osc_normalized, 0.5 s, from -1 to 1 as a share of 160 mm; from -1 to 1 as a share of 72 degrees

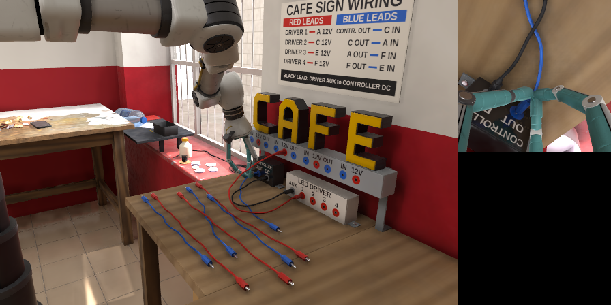R 701 23 26, 27 0 -96, -7 100 -2, 0, tips 0 -9 198, 2 2 199, -2 3 195. Base. Camera 53 -809 433, 54 78 -30, 82 -57 0

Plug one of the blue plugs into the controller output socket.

[0.045, 0.003, 0.007, 0.000, 0.000, 0.000, 0.31, 0.000, 0.000, 0.000, 0.000, 0.000, 0.000, 0.000, 0.000, 0.000, 0.000, 0.000, 0.000]
